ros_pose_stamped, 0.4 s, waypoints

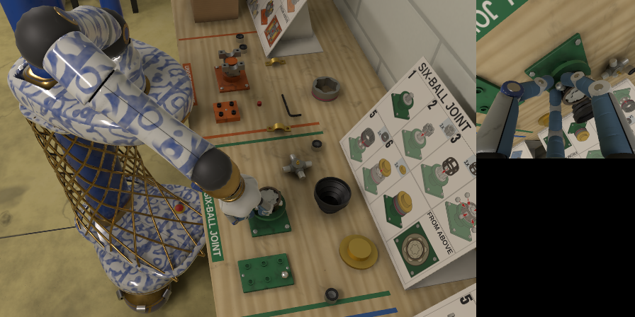R 522 -120 64, 15 40 -91, 32 85 42, 14, tips 0 -12 146, 15 8 148, -14 8 148. Base. Camera 751 -594 867, -32 56 -77, 87 49 0
pose: {position: {x: 0.5221, y: -0.1202, z: 0.0641}, orientation: {x: 0.174, y: 0.961, z: 0.213, w: 0.039}}
gripper: {position: 0.0139}
thumb: {thumb_x: 0.0000, thumb_y: -0.0117, thumb_z: 0.1462}
index: {index_x: 0.0150, index_y: 0.0081, index_z: 0.1478}
middle: {middle_x: -0.0142, middle_y: 0.0078, middle_z: 0.1478}
base: {forward: 0.0000, left: 0.0000, turn_left: 0.000}

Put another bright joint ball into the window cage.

pose: {position: {x: 0.5221, y: -0.1201, z: 0.0640}, orientation: {x: 0.174, y: 0.961, z: 0.213, w: 0.039}}
gripper: {position: 0.0039}
thumb: {thumb_x: 0.0000, thumb_y: 0.0011, thumb_z: 0.1401}
index: {index_x: 0.0138, index_y: 0.0079, index_z: 0.1468}
middle: {middle_x: -0.0133, middle_y: 0.0079, middle_z: 0.1464}
base: {forward: -0.0004, left: -0.0002, turn_left: 0.000}
